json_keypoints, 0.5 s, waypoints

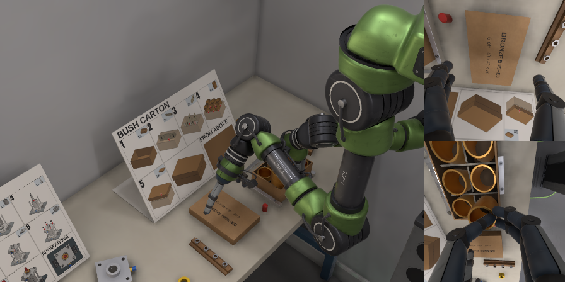R 341 32 110, 7 2 -100, -100 -2 -7, 0, tips 0 -6 144, 12 5 145, -12 6 146. L 418 215 102, 12 0 -99, -2 100 0, 126, tips 0 75 146, 12 -74 147, -12 -73 146. Base. Camera -241 997 1249, 50 -54 -68, -73 -69 2
{"right": {"points": [332.3, 30.5, 229.3, 351.1, 32.5, 110.4, 331.2, 32.2, 108.9], "thumb": [0.0, -6.4, 144.2], "index": [11.5, 5.3, 145.5], "middle": [-11.5, 6.5, 145.8]}, "left": {"points": [403.8, 215.3, 221.5, 416.6, 288.1, 102.0, 419.7, 142.0, 102.6], "thumb": [0.0, 75.0, 145.7], "index": [11.5, -73.9, 146.5], "middle": [-11.5, -73.5, 146.4]}, "base": [0.0, 0.0, 0.000]}

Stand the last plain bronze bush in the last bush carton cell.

{"right": {"points": [331.4, 30.1, 201.9, 350.4, 32.2, 83.0, 330.5, 31.8, 81.5], "thumb": [0.0, 13.1, 133.7], "index": [11.5, -10.4, 137.6], "middle": [-11.5, -11.5, 136.9]}, "left": {"points": [403.3, 215.1, 221.7, 416.3, 288.0, 102.3, 419.4, 141.9, 102.8], "thumb": [0.0, 74.8, 145.3], "index": [11.5, -74.2, 146.5], "middle": [-11.5, -73.7, 146.3]}}
